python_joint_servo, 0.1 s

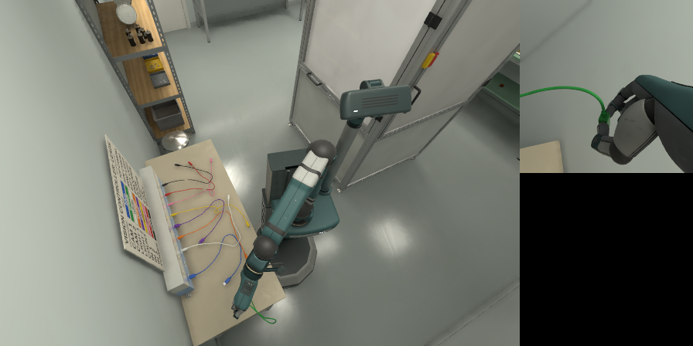R joints 44 -13 126 12 -17, 403 -323 375, 11 -35 -93, 84 -47 28, 4, tips 18 33 106, 18 60 108, 6 44 63. Torso joints 621. Base. Camera 475 -269 1283, -53 10 -84, 18 98 1
arm.servo_j([0.765, -0.227, 2.195, 0.215, -0.304])
arm.gripper.move(0.004)
arm.move_thumb(0.018, 0.033, 0.106)
arm.move_index(0.018, 0.060, 0.108)
arm.move_middle(0.006, 0.044, 0.063)
torso.move(0.621)
base.move(0.000, 0.000, 0.000)

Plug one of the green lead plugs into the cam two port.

arm.servo_j([0.758, -0.255, 2.226, 0.103, -0.412])
arm.gripper.move(0.000)
arm.move_thumb(0.019, 0.045, 0.100)
arm.move_index(0.021, 0.046, 0.100)
